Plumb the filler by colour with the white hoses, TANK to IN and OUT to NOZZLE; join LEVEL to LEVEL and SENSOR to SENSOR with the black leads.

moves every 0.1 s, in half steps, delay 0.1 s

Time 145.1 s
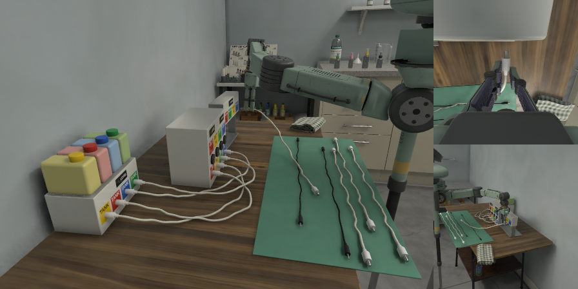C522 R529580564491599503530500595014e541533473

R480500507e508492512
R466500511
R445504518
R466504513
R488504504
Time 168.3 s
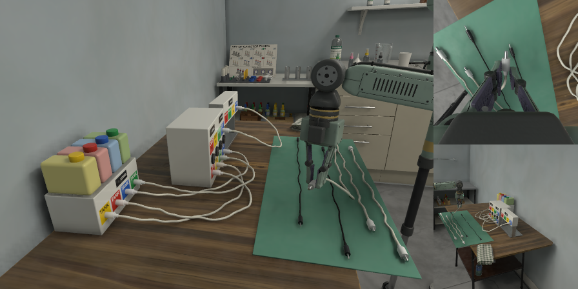C522 R553586411494599492422500563014e641539380

R445484592500532500500e425490533
R445484592502532500500e425486539
R445484594502534502500e426486543
R443484594500534502500
R443484594500532502500
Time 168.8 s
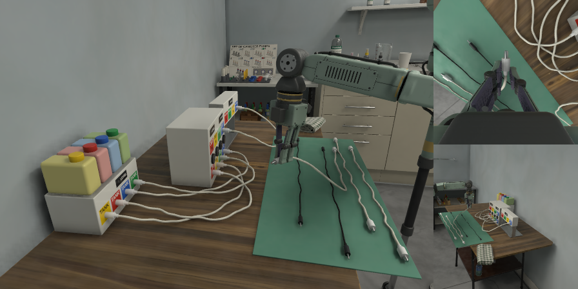C522 R537581438491599494448500585014e616535392

R443486594500532500500
R445484594500534500500e434488564
R447486590500534502500e442484564
R449488582502534502500
R453494572502536502500
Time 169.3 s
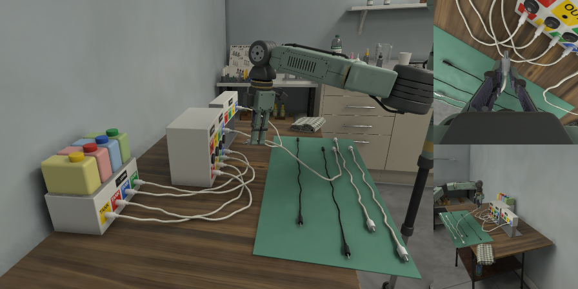C522 R523577461490599497474500597014e601533407

R466502549500536502500
R475510529500538502500
R484516511500538500500
R484520505500534500500
R476522505502532500500e492508512
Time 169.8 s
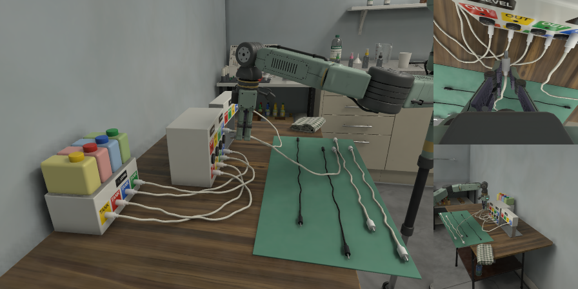C522 R515579471490599501508500600014e593536417

R468522507500524502500
R460516509500512502500
R466514509
R480508505
hold
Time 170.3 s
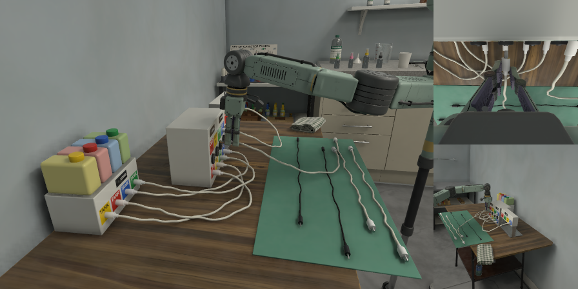C522 R507584473490599502523500597014e589538423

R500498500
hold
R498498502
R492496504500498498500
R486496506498496496500
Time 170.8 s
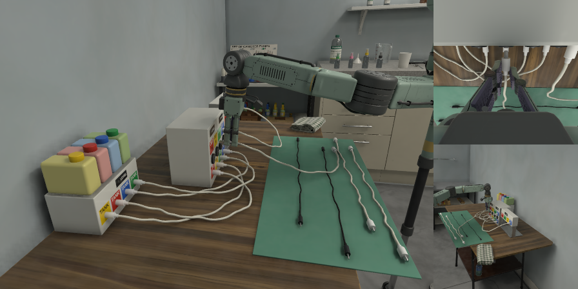C522 R506584473490599502522500597014e588538424

R484498505
R478500505
R464500507
R462500509
R478500505
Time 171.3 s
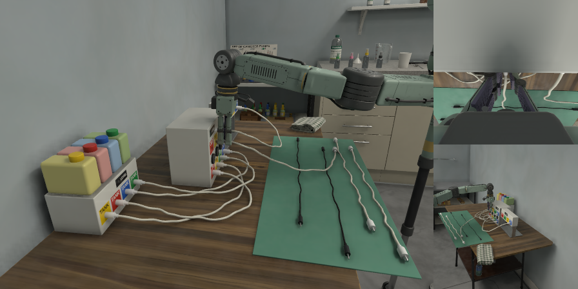C522 R501583475493600501521500598014e584538432

R494500502
R498500502
R500498502
hold
hold
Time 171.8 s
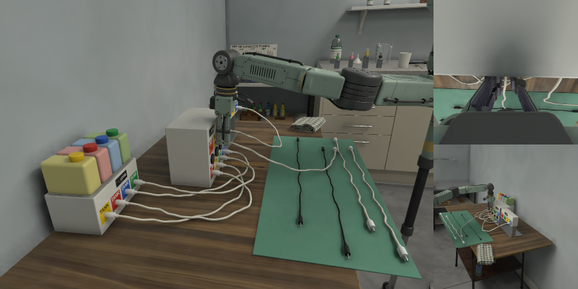C522 R500583474492600501520501598014e584538433

R500500500500500500500
hold
hold
hold
R500500500500500500512
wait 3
R504494500
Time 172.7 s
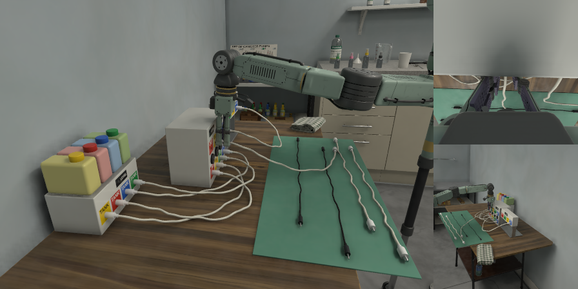C522 R500583474492600501520501598027e584538433

R516470499502504502500
R530450495502510502500
R544458490502522500500
R554480488500532500500
R556496488500538500500e530500445
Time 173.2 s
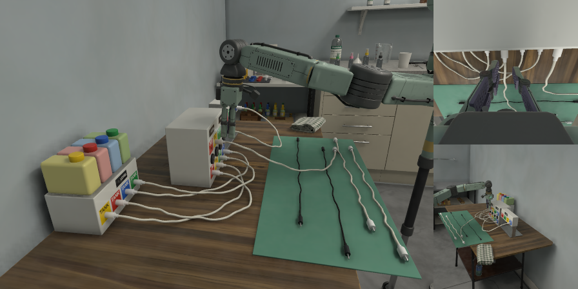C522 R506576473491600503529500596027e587535427

R558500492500538498500e530500451
R562502498502538498500
R566504508502538498500
R573504523500540498500
R583504535500540498500e521510471
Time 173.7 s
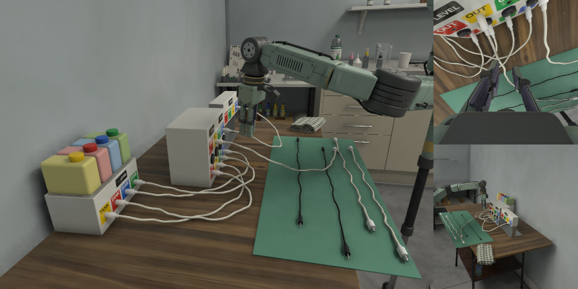C522 R522575472492600506560500580027e595537413

R587504543500538498500e517504479
R588504545500538498500e515508480
R590506547502538498500e508510488
R588506549502538498500
R590506551500540498500
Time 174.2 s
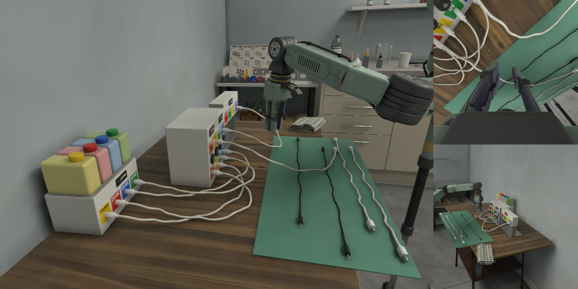C522 R546576483495600508584500554027e600539407

R590504549500538500500
R592504549502538498500e496506504
R590504549502538498500e492502510
R590504549500540498500e485502518
R592506551500540498500e481504521
